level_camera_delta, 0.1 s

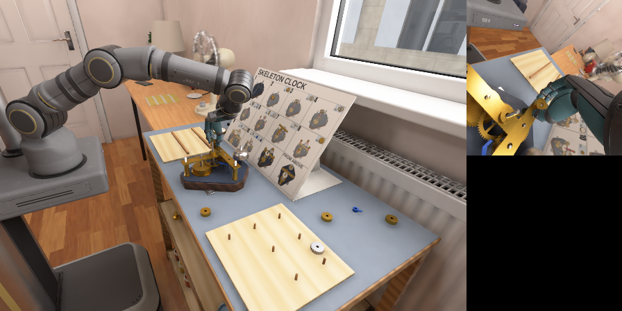R -54 337 675, 0 100 0, -58 0 82, 18, tips 12 23 105, 21 53 105, 5 55 105. Base. Camera 428, 0 50 87, 100 -1 0

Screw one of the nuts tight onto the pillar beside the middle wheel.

R500499501500560500485t501510498i499495499m500496499 B500500500
